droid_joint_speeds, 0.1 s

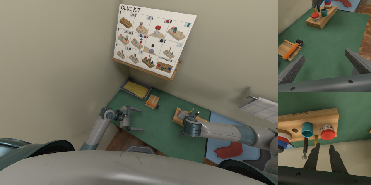R joints 37 54 -89 137 -3 -100 -57, 443 -313 131, 62 -29 -73, 57 80 17, 30. L joints -10 14 -17 128 50 -82 -49, 364 14 119, 15 -75 -65, -98 -19 0, 127. Torso joints 854. Base. Head 6 54. Camera 125 6 799, 58 6 -81, 10 -100 0

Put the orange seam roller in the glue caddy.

[0.05, -0.16, 0.40, -0.04, 0.67, 0.03, 0.34, 0.74, 0.00, 0.00, 0.00, 0.00, 0.00, 0.00, 0.00, 0.01, 0.000, 0.000, 0.000, 0.00, 0.00, 0.00]
